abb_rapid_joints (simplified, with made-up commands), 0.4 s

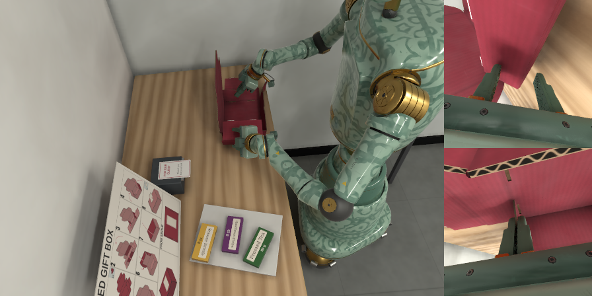R joints 20 31 -31 110 40 -89 60, 502 -223 48, 57 2 -82, -6 100 -1, 2. L joints 35 37 -57 105 50 -40 82, 498 56 81, 53 -64 -55, -1 65 -76, 52. Torso joints 357. Base. Camera 414 914 1099, 10 -62 -78, -99 -6 -8
T_ROB_R: MoveAbsJ [19.6,30.9,-31.2,110.0,40.5,-89.0,60.4], v10, fine, tool0;
T_ROB_R: g_MoveTo 2.1;
T_ROB_L: MoveAbsJ [35.4,36.9,-57.3,105.1,49.8,-40.0,81.9], v10, fine, tool0;
T_ROB_L: g_MoveTo 52.4;
Set_torso [356.9];
Set_base [0.0,0.0,0.0];

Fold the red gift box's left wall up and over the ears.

T_ROB_R: MoveAbsJ [20.3,30.5,-31.7,108.7,41.4,-89.7,59.7], v20, fine, tool0;
T_ROB_R: g_MoveTo 0.0;
T_ROB_L: MoveAbsJ [37.7,27.8,-59.1,102.9,44.0,-52.1,89.8], v150, fine, tool0;
Set_base [0.1,-0.1,0.0];
